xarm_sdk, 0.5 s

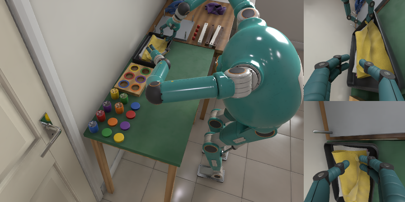R 541 -314 53, 43 1 -90, -90 0 -43, 23, tips 0 -20 145, 12 19 146, -12 20 147. L 560 -108 79, 54 -77 -34, -54 0 -84, 22, tips 0 20 146, 12 -19 146, -12 -20 147. Base. Camera 181 1010 1009, 21 -62 -76, -94 -33 1
right.set_servo_cartesian([540.5, -313.7, 53.3, -154.4, 0.4, -89.8])
right.set_gripper_position(152)
right.move_thumb(0.0, -20.4, 145.3)
right.move_index(11.5, 19.1, 146.4)
right.move_middle(-11.5, 19.5, 146.5)
left.set_servo_cartesian([559.8, -108.2, 79.0, -111.9, -24.5, -135.4])
left.set_gripper_position(150)
left.move_thumb(0.0, 20.0, 145.7)
left.move_index(11.5, -19.3, 146.4)
left.move_middle(-11.5, -19.6, 146.6)
base.move(0.0, 0.0, 0.0)

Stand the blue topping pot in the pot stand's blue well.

right.set_servo_cartesian([526.9, -315.9, 78.9, -154.4, 0.4, -89.7])
right.set_gripper_position(151)
right.move_thumb(0.0, -20.3, 145.4)
right.move_index(11.5, 18.9, 146.4)
right.move_middle(-11.5, 19.2, 146.4)
left.set_servo_cartesian([523.3, -102.1, 93.2, -111.9, -24.5, -135.5])
left.move_thumb(0.0, 20.4, 145.4)
left.move_index(11.5, -19.2, 146.4)
left.move_middle(-11.5, -19.9, 146.8)
base.move(0.1, 0.0, 0.0)
